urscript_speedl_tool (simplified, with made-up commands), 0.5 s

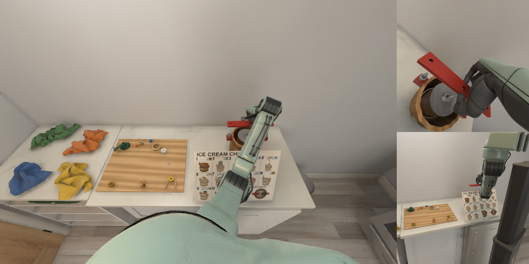R 296 616 599, 16 99 2, -3 -1 100, 19, tips 23 30 129, 23 81 131, 8 54 76, -13 51 68. Base. Head -25 49. Camera 872, 0 75 66, 100 0 0

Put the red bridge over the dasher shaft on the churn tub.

speedl(in_tool([-0.012, 0.000, 0.034, 0.01, 0.00, 0.07]), a=5)
rq_move(247)
set_thumb([0.000, 0.000, 0.000])
set_index([0.000, 0.000, 0.000])
set_middle([0.000, 0.000, 0.000])
set_ring([0.000, 0.000, 0.000])
set_base([0.000, 0.000, 0.000])
set_head([0.00, 0.00])
